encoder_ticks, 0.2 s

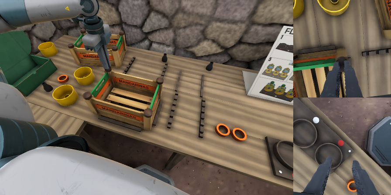R joints 97 84 -75 131 -75 106 9, 383 -441 217, 0 0 -100, -65 76 0, 46. L joints 108 70 -103 118 -83 91 -37, 495 405 160, 1 0 -100, 99 11 1, 10. Torso joints 684. Base. Head 24 53. Camera 119 28 561, 55 24 -80, 40 -92 0
3153,3001,1191,3534,1194,3249,2147,46,3281,2844,879,3390,1105,3082,1631,10,684,0,0,2048,2317,2655

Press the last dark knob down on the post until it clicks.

3153,2997,1190,3530,1194,3251,2149,46,3261,2844,870,3389,1091,3064,1629,10,683,0,0,2048,2316,2655
